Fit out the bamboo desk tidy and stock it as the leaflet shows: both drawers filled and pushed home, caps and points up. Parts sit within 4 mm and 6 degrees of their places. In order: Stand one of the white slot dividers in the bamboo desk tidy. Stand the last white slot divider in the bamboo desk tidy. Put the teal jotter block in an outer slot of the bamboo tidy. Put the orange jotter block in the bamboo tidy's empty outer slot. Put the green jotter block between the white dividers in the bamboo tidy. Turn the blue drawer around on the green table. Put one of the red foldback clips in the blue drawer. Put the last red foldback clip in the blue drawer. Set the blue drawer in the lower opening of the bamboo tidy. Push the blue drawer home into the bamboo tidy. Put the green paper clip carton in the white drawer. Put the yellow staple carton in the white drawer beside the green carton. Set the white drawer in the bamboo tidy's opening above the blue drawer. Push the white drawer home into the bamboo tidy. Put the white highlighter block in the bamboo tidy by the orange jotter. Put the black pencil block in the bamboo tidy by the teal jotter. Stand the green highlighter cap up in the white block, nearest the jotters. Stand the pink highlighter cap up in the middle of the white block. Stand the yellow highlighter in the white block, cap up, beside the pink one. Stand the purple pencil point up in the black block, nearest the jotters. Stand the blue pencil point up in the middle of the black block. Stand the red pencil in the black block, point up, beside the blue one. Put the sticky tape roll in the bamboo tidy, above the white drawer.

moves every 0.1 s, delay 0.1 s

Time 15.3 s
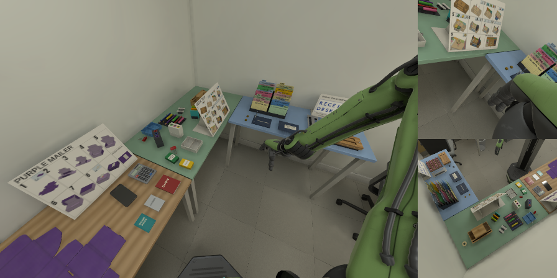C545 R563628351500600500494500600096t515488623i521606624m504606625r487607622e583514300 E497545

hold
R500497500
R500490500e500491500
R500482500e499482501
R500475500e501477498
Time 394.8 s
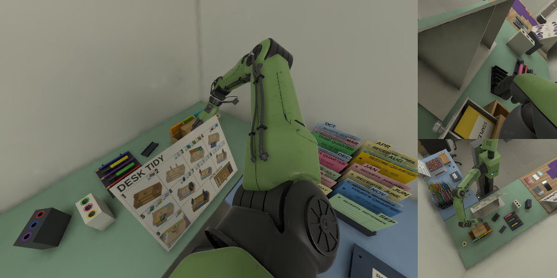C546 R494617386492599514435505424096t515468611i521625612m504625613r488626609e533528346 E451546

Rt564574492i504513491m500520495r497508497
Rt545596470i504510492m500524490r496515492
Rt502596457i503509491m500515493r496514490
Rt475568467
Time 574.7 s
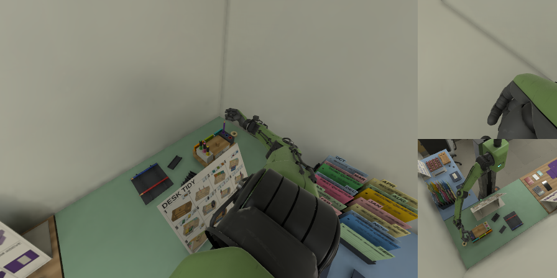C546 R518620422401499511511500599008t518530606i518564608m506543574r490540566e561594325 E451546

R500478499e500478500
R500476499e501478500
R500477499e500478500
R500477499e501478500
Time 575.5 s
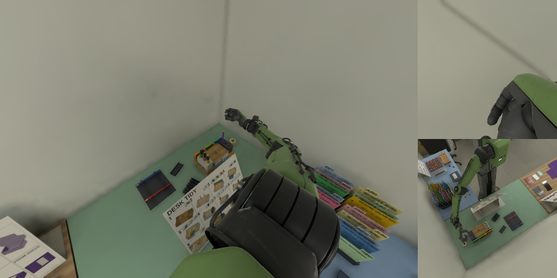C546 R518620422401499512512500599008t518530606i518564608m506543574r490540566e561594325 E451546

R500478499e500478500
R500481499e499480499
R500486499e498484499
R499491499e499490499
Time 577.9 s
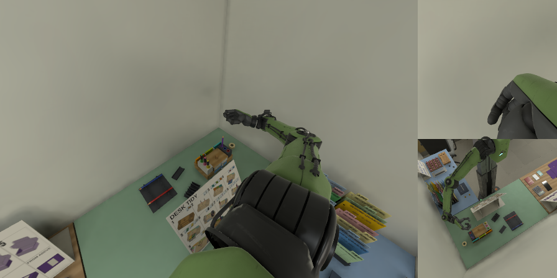C546 R517606392410498456456498590010t518529606i518565608m506543574r490540566e571583325 E451546

B500500528
R497500500 B500500539
B500500548
B500500557
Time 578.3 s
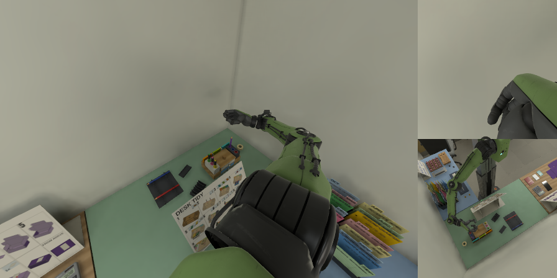C546 R516607392410498456456498590010t518529606i518565608m506543574r490540566e573583323 E451546

R499499499 B500500564
B500500570
R498499499 B500500573
B500500576
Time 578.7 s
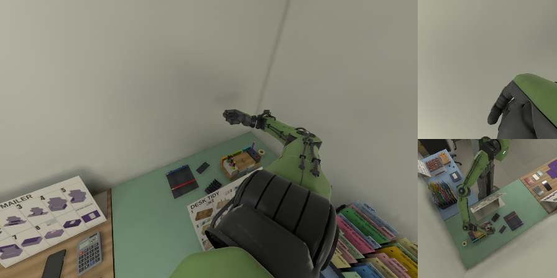C546 R516607392410498456456498590010t518529606i518565608m506543574r490540566e574583323 E451546

R499500499 B500500577
B500500577
B500500575
B500500571
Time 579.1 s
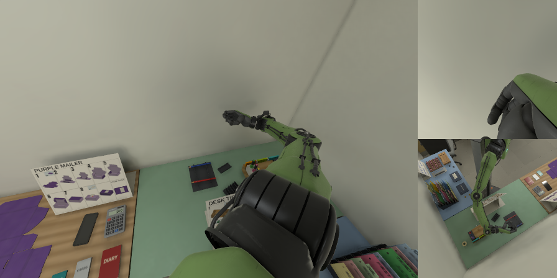C546 R516607392410498457457498590010t518529606i518565608m506543574r490540566e571583324 E451546

B500500565
B500500557
B500500549
R502500500 B500500540
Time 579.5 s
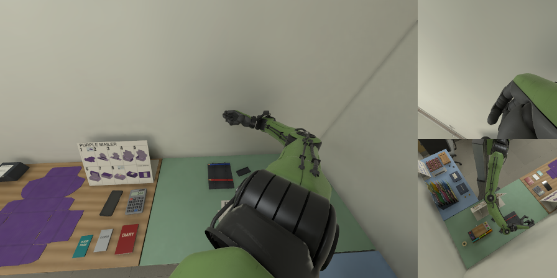C546 R516607392410498457457498590010t518529606i518565608m506543574r490540566e573583323 E451546

B500500529
B500500518
R501500500
R502500500
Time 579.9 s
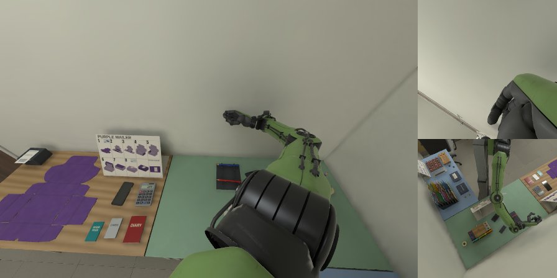C546 R516607392410498457457498590010t518529606i518565608m506543574r490540566e571583324 E451546

hold
hold
hold
hold
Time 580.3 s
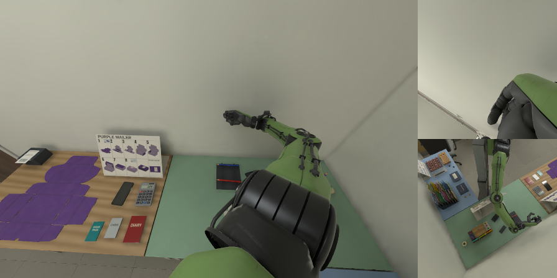C546 R517608392410498457457498590010t518529606i518565608m506543574r490540566e571583324 E451546

R486501498506500502500
R471503496512501504500
R455509494517504505500
R445515492521508504500
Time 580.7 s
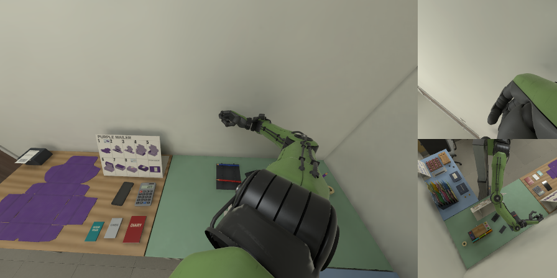C546 R508609391409500458459485590010t518529606i518565608m506543574r490540566e569586324 E451546

R444524491521512502500
R447533492518515499500
R454541494514518494500
R461548497512520489500
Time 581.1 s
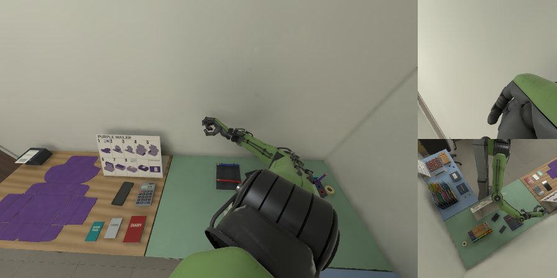C546 R487619388404506473473461588010t518529606i518565608m506543574r490540566e563601318 E451546

R470554502509521484500
R478556507505521480500
R489557513502520476500
R500557517500519474500
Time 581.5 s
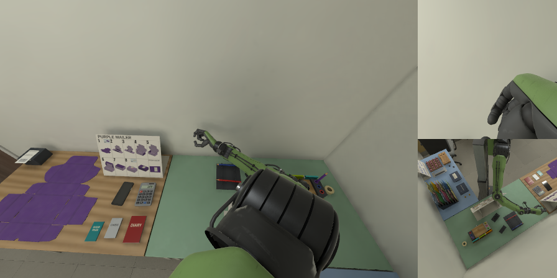C546 R473645391406533510492452588010t518529606i518565608m506543574r490540566e555614309 E451546

R511555518498517472500
R519552518496516472500
R527550517494514472500
R532547514492513472500
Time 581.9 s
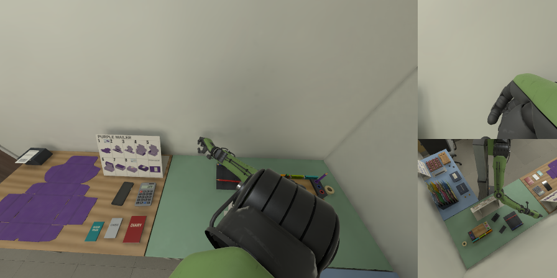C546 R480670399432568528496458591010t518529606i518565608m506543574r490540566e548619307 E451546

R538544509491512472500
R542541505489511473500
R545538500488510474500
R547534496487509474500
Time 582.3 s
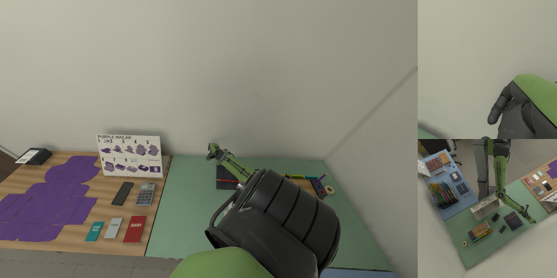C546 R498691402471592525498474596010t518529606i518565608m506543574r490540566e543620308 E451546

R549531490486509475500
R548526487485508477500
R538518487488506482500
R525510490491504488500
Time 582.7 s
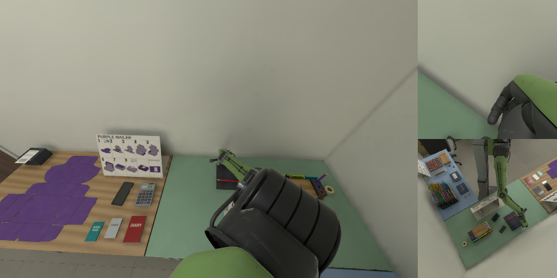C546 R521704397508600505504494600010t518529606i518565608m506543574r490540566e540619311 E451546

R512504495495502494500
hold
R501499500
hold
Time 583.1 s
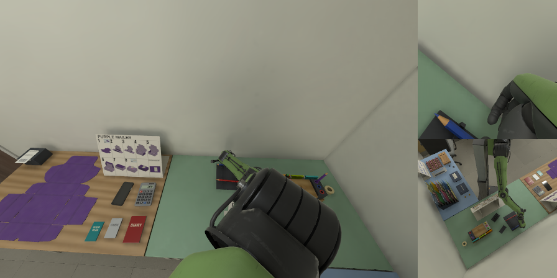C546 R525706395515599499506500600010t518529606i518565608m506543574r490540566e539619312 E451546

R500500500500500500500
R500500500
hold
R501500500
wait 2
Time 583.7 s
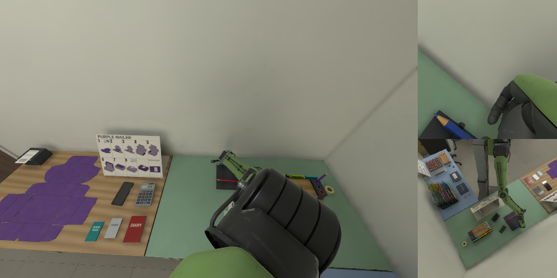C546 R526706395515599499506500600010t518529606i518565608m506543574r490540566e539619312 E451546

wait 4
R499499500
hold
hold
hold
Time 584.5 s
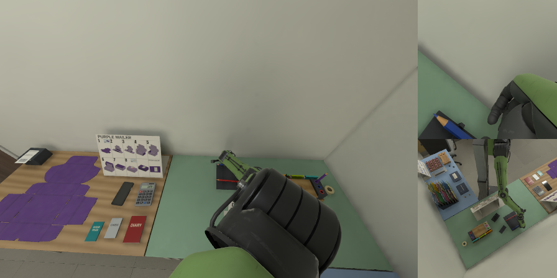C546 R526706395515599499506500600010t518529606i518565608m506543574r490540566e539619312 E451546

R500502499
R500509499e500509500
R500517500500500499500e499517500
R500522500e499522501
R499521501500500500500e500522500
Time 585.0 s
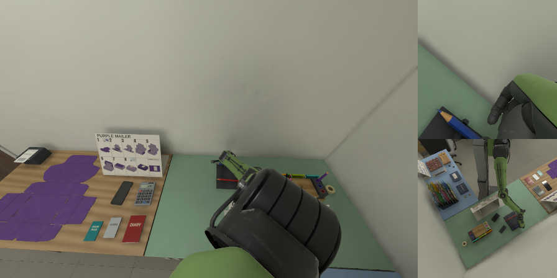C546 R526706395516599499506500600010t518529606i518565608m506543574r490540566e539619312 E451546

R499517500e502519499
R500508500e502510499
hold
hold
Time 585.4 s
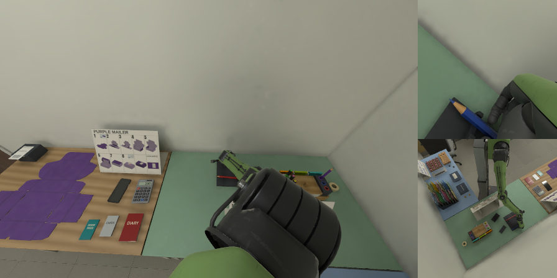C546 R526705395516599499506500600010t518529606i518565608m506543574r490540566e539619312 E451546

hold
hold
Rt499505500i500495500
hold
Rt500504500i501495500
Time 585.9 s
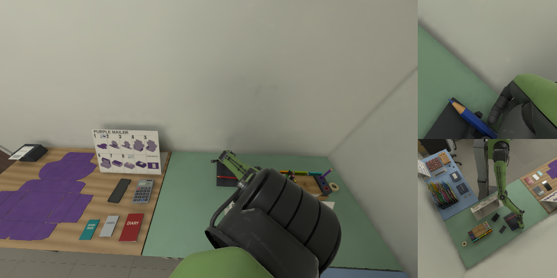C546 R526706395516599499506500600008t518530606i518564608m506543574r490540566e539619312 E451546

Rt500502500i501494499
hold
Rt500501500i500495500
Rt500498500i500499500
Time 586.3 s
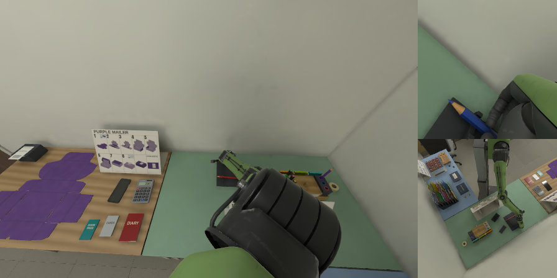C546 R526706395516599499506500600001t517534606i519558608m506543574r490540566e539619312 E451546

Rt500501499i500498499m500501499r500500498
Rt501502498i501498498m501500497r500500497
Rt501504498i501496498
Rm500500497r500500497
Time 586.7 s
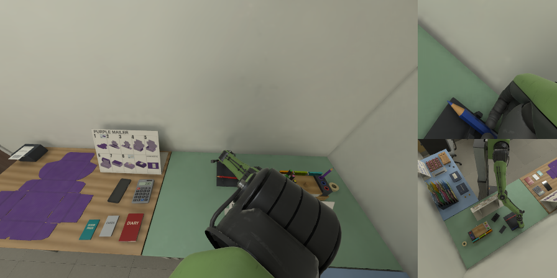C546 R526706395516599499506500600000t518534605i519556607m506543572r490540564e539619312 E451546

Rm500500497r500500497
Rt500503499m500500497
R500499499m500500497r500500497
R500493500m500500497e500493500
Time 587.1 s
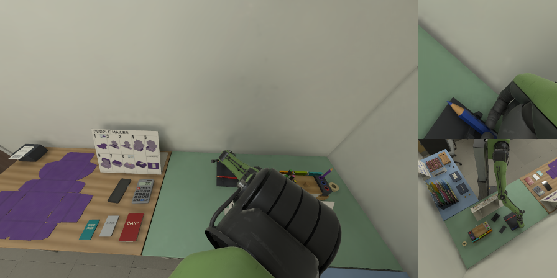C546 R526705395516599499506500600000t518535606i519556607m506543568r490540561e539619312 E451546

R500485500e499485501
R499481500t500504499i500496499m500501498r500501498e499481501
R500485499e499484500
R500492500e499492500
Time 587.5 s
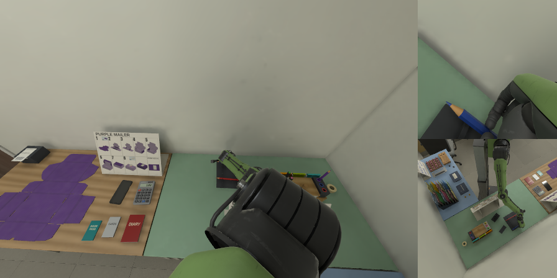C546 R526706395516599499506500600000t517535606i519556608m506544565r490541558e539620312 E451546

hold
hold
R490495504503499504500
R478490507507497509500
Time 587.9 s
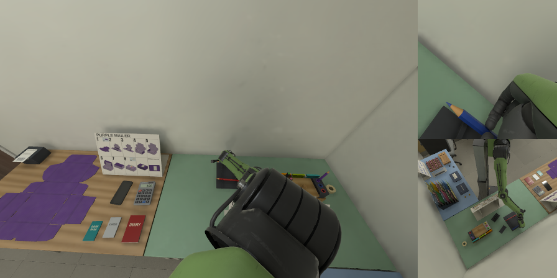C546 R525706395515599500506500600000t517535606i519556608m506544565r490541557e539619312 E451546

R466484509510494514500
R458479510512493518500
R455474508513493521500
R455472504512492522500
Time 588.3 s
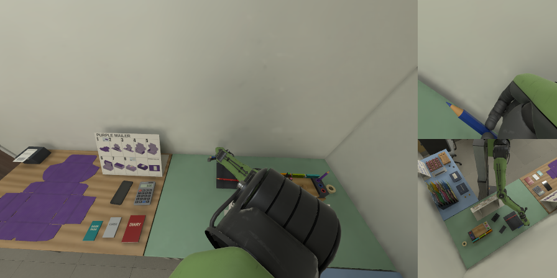C546 R509698400492598516500484599000t517535606i519556608m506544565r490541557e541619310 E451546

R457470500511491522500
R459468496510491523500
R462465492509491524500
R465463488507490524500
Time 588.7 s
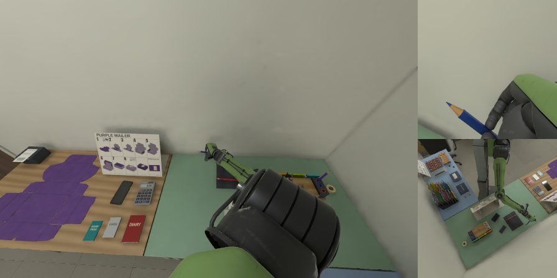C546 R491685400461588526495470595000t517535606i519556608m506544565r490541557e544620307 E451546

R469461485506489524500
R474459482505488525500i501495497r500501500
R481456480504487525500
R488454480502486525500
